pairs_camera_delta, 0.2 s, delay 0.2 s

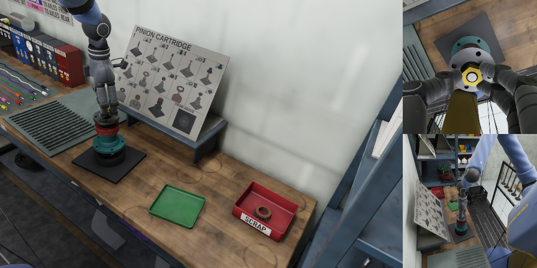R -318 -86 939, -11 81 58, 54 54 -65, 23, tips 0 -23 177, 15 24 179, -15 22 178. Base. Camera 744, 11 -80 -59

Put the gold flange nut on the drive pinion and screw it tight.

position x=+0 y=+0 z=+0 rotation rx=+0.0 ry=+0.1 rz=+0.1 grip=-18 thumb thumb_x=+0 thumb_y=+24 thumb_z=-11 index index_x=+0 index_y=-18 index_z=-8 middle middle_x=+0 middle_y=-16 middle_z=-8 | base forward=+0 left=+0 turn_left=+0.0
